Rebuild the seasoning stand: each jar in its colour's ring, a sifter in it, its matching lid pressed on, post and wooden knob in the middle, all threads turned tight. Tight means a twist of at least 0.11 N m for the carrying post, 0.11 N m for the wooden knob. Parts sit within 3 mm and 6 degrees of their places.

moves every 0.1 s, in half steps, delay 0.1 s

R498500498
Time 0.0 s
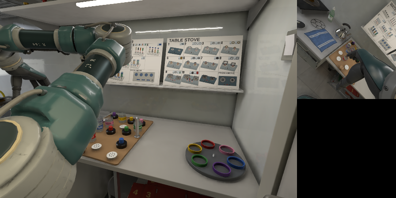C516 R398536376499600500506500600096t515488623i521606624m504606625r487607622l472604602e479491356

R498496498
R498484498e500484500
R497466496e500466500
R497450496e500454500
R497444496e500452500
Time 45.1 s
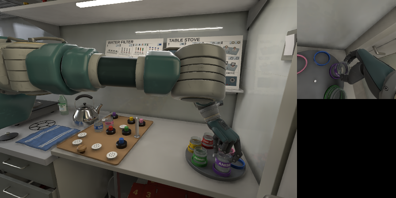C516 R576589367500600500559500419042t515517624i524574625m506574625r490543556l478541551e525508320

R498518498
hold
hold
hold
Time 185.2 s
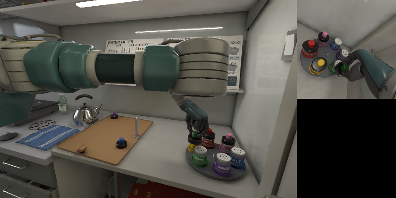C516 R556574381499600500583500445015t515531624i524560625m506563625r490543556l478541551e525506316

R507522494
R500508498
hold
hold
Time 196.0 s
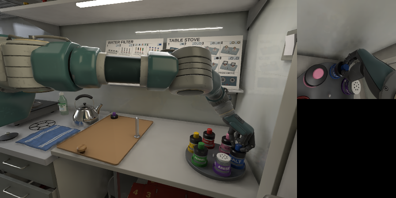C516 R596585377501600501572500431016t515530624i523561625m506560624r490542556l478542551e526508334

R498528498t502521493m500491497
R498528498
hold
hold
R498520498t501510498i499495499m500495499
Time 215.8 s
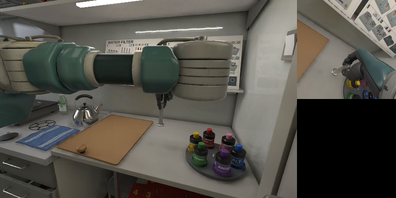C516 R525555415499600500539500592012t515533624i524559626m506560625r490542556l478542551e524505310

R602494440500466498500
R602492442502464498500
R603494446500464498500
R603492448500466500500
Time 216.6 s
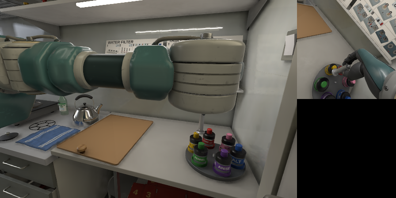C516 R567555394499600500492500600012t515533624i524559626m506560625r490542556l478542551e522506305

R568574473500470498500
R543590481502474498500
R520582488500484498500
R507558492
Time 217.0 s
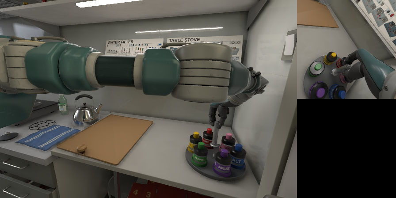C516 R578571390499600500475500597012t515533624i524559626m506560625r490542556l478542551e525507317

R499528496e504502520
hold
hold
hold
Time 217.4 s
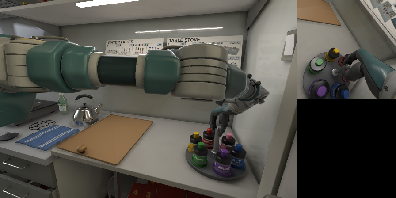C516 R578575390500600500475500597012t515533624i524559626m506560625r490542556l478542551e525507318

R492498500
R488500502
R488506501
R492512500
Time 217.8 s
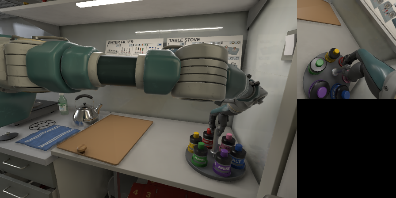C516 R577576390500600500475500597012t515533624i524559626m506560625r490542556l478542551e525508318

R495516497
R498516498i498490496r500501500
R498512498
R496510499
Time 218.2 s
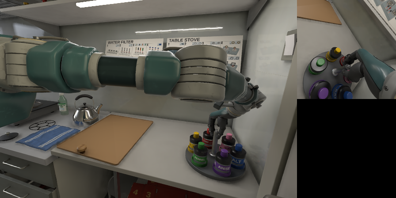C516 R578580390500600500475500597012t515532624i523558625m506560625r490543556l478542551e525508319

R494504499
hold
R494502501500498500500
Ri499492497m500493497
hold
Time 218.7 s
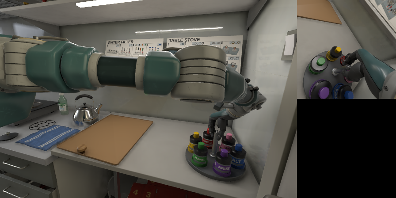C516 R578580390500600500475500597011t514532624i523557625m506559625r490543556l478542551e525508319

R496502501500514500500
R496502501500538500500
R498502498500558500500
R498504498500568500500
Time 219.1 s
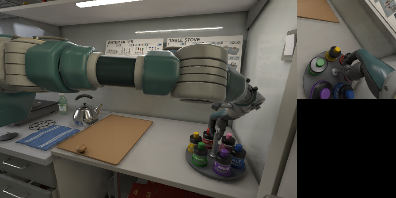C516 R578580390500600500491500600011t514532624i524557625m506560625r490543556l478542551e524507313

R500504498500574500500
R498502498500574500500e490500463
R498502498500570500500
R498502498500566500500
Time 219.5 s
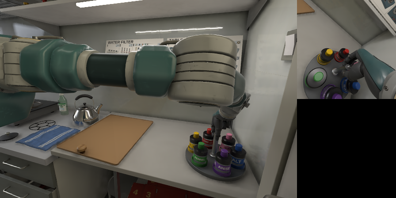C516 R578580390500600500539500592011t514533624i524557625m506560625r490543556l478542551e522507305

R498502498500566498500
R498502498500568498500
R498502498500572500500
R498502498500576500500
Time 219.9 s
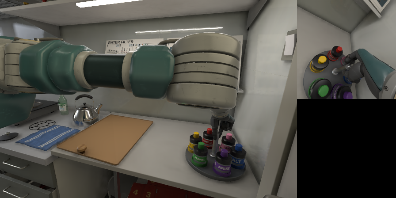C516 R578580390500600500575500566011t514533624i524557625m506560625r490543556l478542551e522506304

R498502498498588498500
R497502496498602498500
R497500496498610498500
R497500496500614498500
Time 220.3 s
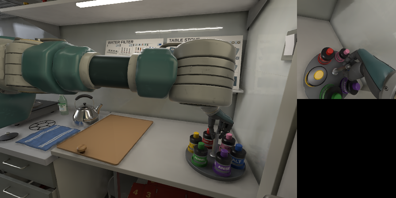C516 R578580390500600501600500509011t514533624i524558625m506561625r490543556l478542551e524508314

R495500497498614498500
R495500497498614498500t504518494e507496613
R495500497498612500500
R495498497498612498500
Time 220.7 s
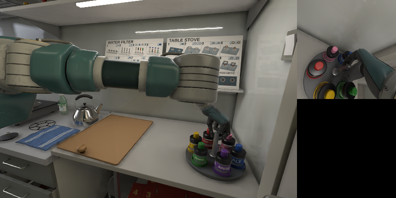C516 R578580390500600501583501445011t514534624i524558625m506561625r490543556l478542551e526510328

R495500497498612500500
R493498497498604500500
R493498497500568500500
R491498498500528498500
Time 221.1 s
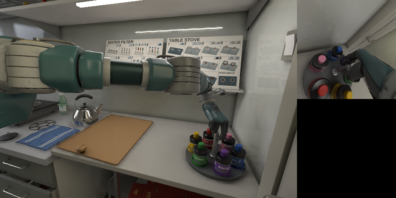C516 R578580390500600500516500401011t515533624i524559625m506561625r490543556l478542551e523513352

hold
R493498497500500500500
hold
hold
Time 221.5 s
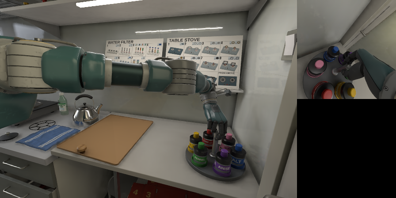C516 R578580390500600500509500400011t516533624i524559625m506560625r490543556l478542551e523513353

hold
R495496497500500500500
Rt500518494i497490497
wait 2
R493498497500494500500t500511497i499494498m500495498
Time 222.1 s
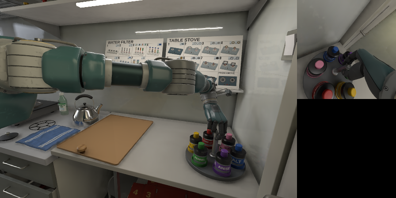C516 R578580390500600500509500400011t516533624i523559626m506560625r490543556l478542551e523513353

R492500500500488500500t500502500i500499500m500499500
R492500500500476502500t500499500i500501500m500501500
R494500499500458502500t500499500i500501500m500502500
R496500499500428500500t499498499i500501499m500502499
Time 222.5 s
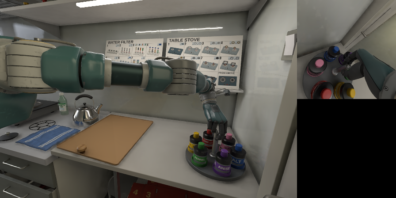C516 R578580390500600500519500402015t517531625i524561626m506561625r490543556l478542551e524513349

R498498498500402500500t500498499i500501499m500503500
R497498496500390500500t499496500i499505499m500505500r500499502l500499502
R498498498502388500500i499505499m500503500r500497504l500499503
R498498498502388502500i500503500r500498506l501498506
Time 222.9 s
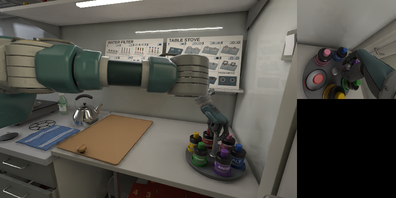C516 R578580390500600499575499434022t516529624i524565625m506566625r490542557l478541552e526510330

R498498498500388502500r500499503l500500504
R498498498500388500500r500500502l500500502
R498498498502390500500i500499500r500500502l500500502
R500496498504398499500
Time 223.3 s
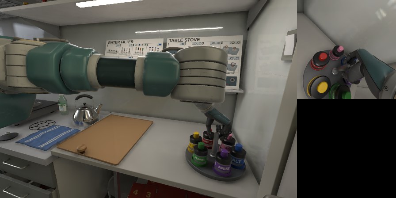C516 R578581390500600499600500496025t516527624i524567625m506566625r490540562l478540556e525508315

R499496496502406502500r500500502
R500498498502416502500r500500502l501500501
R500498500502426500500r500500502
R500498498502432500500l500500501
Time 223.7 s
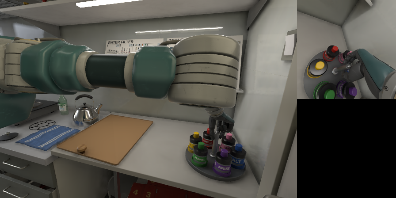C516 R578581390499600499577501564024t516527624i524566625m506566625r490540565l479540558e522506304

R498496498502434500500r500500501l500499501
R498496498502434500500
R498498498500434500500
R496498501500432500500
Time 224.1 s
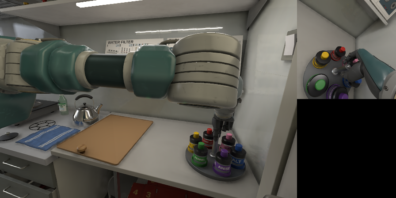C516 R578580389500600500546500589024t516527624i524566625m506566625r490540566l479539559e522506304

R496496501500426500500
R496496501502416500500e517512570
R496496501502420500500
R494494501502448500500
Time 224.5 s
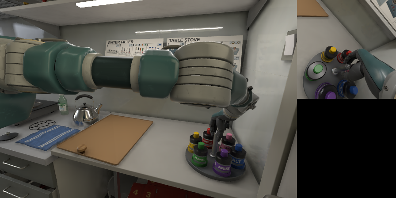C516 R578580390500600500489500599024t516527624i524566625m506566625r490540566l479539559e525508317

hold
hold
hold
hold
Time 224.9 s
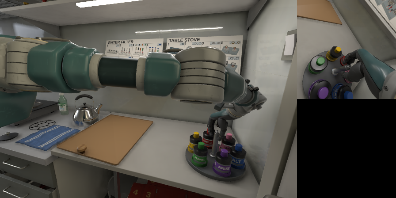C516 R578580390500600500474500597024t516527624i524566625m506566625r490540566l479539559e525509319

hold
R498500500500504500500t499504500i500496500m500497500
R498498498500508500500t499505500i500495500m500496500
R495498497500510500500t500505500i500495500m500496500
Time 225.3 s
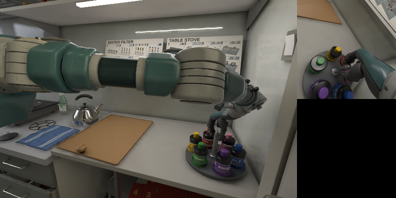C516 R578580390500600500476500597021t515529625i524564625m506565625r490540566l479539559e525509319

R496498499500512500500t500499500i500495500m500496500
R496498499500522500500t500499500i500495500m500496500
R496498499500534500500i500497500m500496501
R495498497500552500500i500501500m500496501
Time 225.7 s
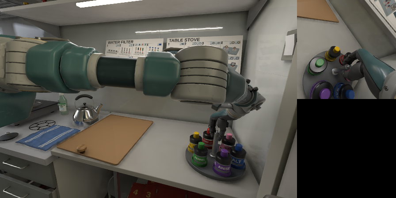C516 R578580390499600500488500599016t514529625i524559626m506560625r490540566l479539559e525508314

R497498496500566498500t501507498i499498499m500499499
R497498496500572498500t502514497i498494498m500496497r500500498l500501498
R495498497500570500500t502519494i498490497m499492495r500500497l501500497
R496498499500566500500t502515496r500500497l501501497
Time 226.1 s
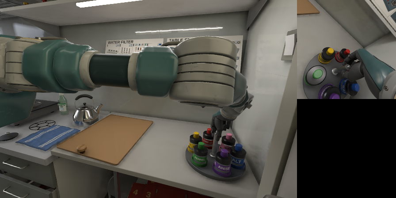C516 R578580390500600499531501595013t514532624i524559626m506560626r490540565l478539558e522506306

R496498499500564500500r500500497l501501498
R496498499500566500500t503515495r500500497l500500498
R496498499500568500500t504516495i498490496r500500497l500500498
R496498499500570498500t504517494m500491496r500500497l500500498
